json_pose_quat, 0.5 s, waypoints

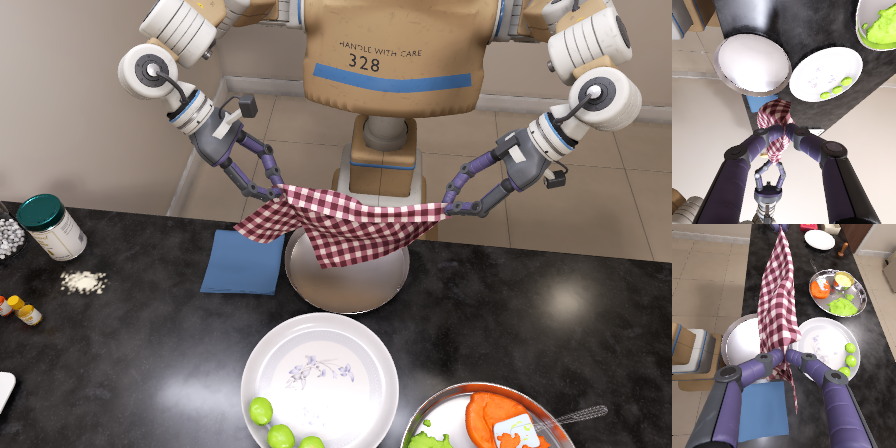R 557 -168 303, 11 66 -75, 99 -7 8, 0, tips 0 -8 144, 0 8 145. L 559 100 303, 13 -63 -77, 99 16 4, 0, tips 0 8 147, 0 -8 148. Camera 1024 -19 867, -58 -7 -81, -11 99 0
{"right": {"position": [0.557, -0.168, 0.303], "rotation": [0.213, -0.674, -0.647, -0.285], "gripper": 0.000, "thumb": [0.000, -0.008, 0.144], "index": [0.000, 0.008, 0.145]}, "left": {"position": [0.559, 0.100, 0.303], "rotation": [0.271, 0.615, 0.711, -0.208], "gripper": 0.000, "thumb": [0.000, 0.008, 0.147], "index": [0.000, -0.008, 0.148]}}

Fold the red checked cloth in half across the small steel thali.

{"right": {"position": [0.590, -0.180, 0.328], "rotation": [0.195, -0.663, -0.629, -0.357], "thumb": [0.000, 0.013, 0.132], "index": [0.000, -0.024, 0.124]}, "left": {"position": [0.592, 0.090, 0.329], "rotation": [0.330, 0.596, 0.698, -0.223], "thumb": [0.000, -0.022, 0.128], "index": [0.000, 0.032, 0.119]}}
